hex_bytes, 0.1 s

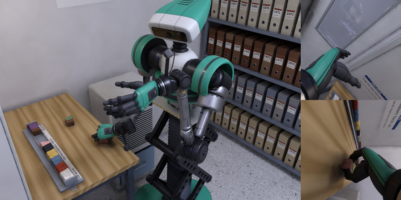R -262 900 1141, -29 71 64, -95 -12 -30, 41, tips 14 18 124, 24 74 126, 6 74 125, -10 40 63, -21 39 57. L -118 405 729, -97 12 19, 18 -8 98, 96, tips 15 12 123, 21 -106 124, 4 -106 125, -13 -107 122, -28 -104 102. Base. Camera 924, 0 51 86, 100 1 0

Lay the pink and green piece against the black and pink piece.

7B68127B5800800800B8D8008008008008008008008008008008008007FE8027F2800800800800800800000800800800800800800800800800800800800800800800800800800
